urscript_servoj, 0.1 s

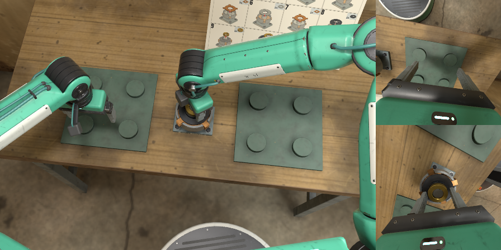R joints 116 8 -123 98 -65 60 146, 536 24 96, 0 0 -100, -94 -34 0, 59. L joints 107 56 -109 111 97 -82 38, 539 293 122, -1 0 -100, 25 97 0, 102. Torso joints 590. Camera 144 94 1049, 34 -5 -94, -14 -99 0
servoj([2.0169, 0.1359, -2.1498, 1.7059, -1.1364, 1.0489, 2.5414]) # right
rq_move(118) # right
servoj([1.8630, 0.9825, -1.9096, 1.9441, 1.6893, -1.4265, 0.6683]) # left
rq_move(19) # left
set_torso([0.590])

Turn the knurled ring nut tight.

servoj([1.9679, 0.1699, -2.0884, 1.7075, -1.1978, 1.1016, 2.0859]) # right
